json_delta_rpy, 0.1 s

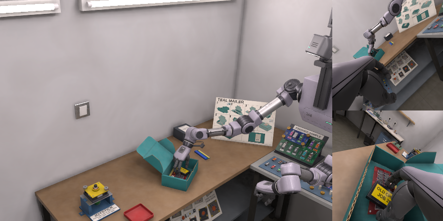R 682 -403 32, 2 1 -100, 95 31 2, 67, tips 15 6 125, 24 88 126, 5 88 126, -11 40 66, -27 38 60. L 557 97 117, 1 -17 -99, -3 98 -17, 22, tips 15 -21 124, 23 -72 125, 5 -44 74, -11 -40 66, -27 -38 59. Base. Camera 1611 920 1119, -48 -78 -40, -86 51 2

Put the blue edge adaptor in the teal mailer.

{"right": {"position": {"x": 0.0, "y": 0.0, "z": 12.0}}}
